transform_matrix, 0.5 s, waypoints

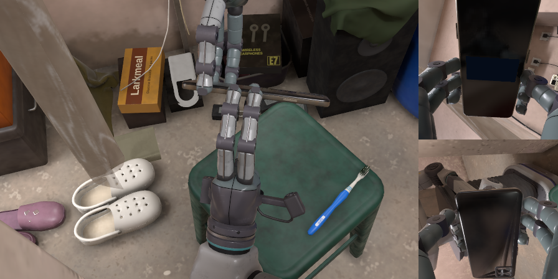R 413 -326 865, -29 75 -59, 21 -55 -81, 82, tips 0 -50 146, 12 49 147, -12 49 147. L 368 -328 857, 27 -74 61, 21 -57 -79, 70, tips 0 48 145, 12 -39 146, -12 -39 146. Camera 202 -67 1322, 33 -36 -87, -84 -53 -10
right matrix: 0.934 0.207 -0.290 0.413 0.356 -0.555 0.752 -0.326 -0.005 -0.806 -0.592 0.865; gripper: 0.082; thumb: 0.000 -0.050 0.146; index: 0.012 0.049 0.147; middle: -0.012 0.049 0.147
left matrix: -0.940 0.213 0.267 0.368 -0.341 -0.575 -0.744 -0.328 -0.005 -0.790 0.613 0.857; gripper: 0.070; thumb: 0.000 0.048 0.145; index: 0.012 -0.039 0.146; middle: -0.012 -0.039 0.146

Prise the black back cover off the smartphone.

right matrix: 0.937 0.206 -0.281 0.406 0.348 -0.533 0.771 -0.330 0.009 -0.821 -0.571 0.866; gripper: 0.081; thumb: 0.000 -0.049 0.146; index: 0.012 0.048 0.147
left matrix: -0.940 0.213 0.267 0.368 -0.341 -0.576 -0.743 -0.328 -0.004 -0.790 0.614 0.858; gripper: 0.055; thumb: 0.000 0.020 0.142; index: 0.012 -0.016 0.142; middle: -0.012 -0.016 0.142
